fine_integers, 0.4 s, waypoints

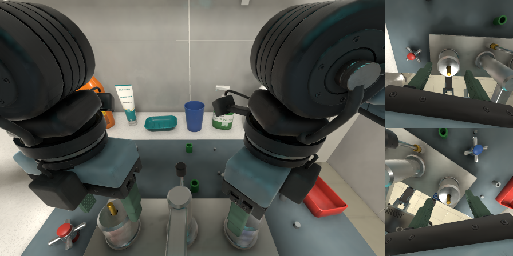R 349 -86 126, 0 1 -100, 71 -71 -1, 68. L 347 124 127, 1 0 -100, -17 -99 0, 68. Base. Camera 221 0 360, 82 0 -58, 0 -100 0
34850,-8634,12606,-28959,-12011,-9,6827,34653,12352,12658,31297,-2687,92,6815,0,0,0

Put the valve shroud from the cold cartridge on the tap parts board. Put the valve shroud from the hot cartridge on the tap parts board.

34952,-8557,9312,-28958,-12011,-6,6827,34778,12349,9474,31297,-2685,87,6815,0,0,0
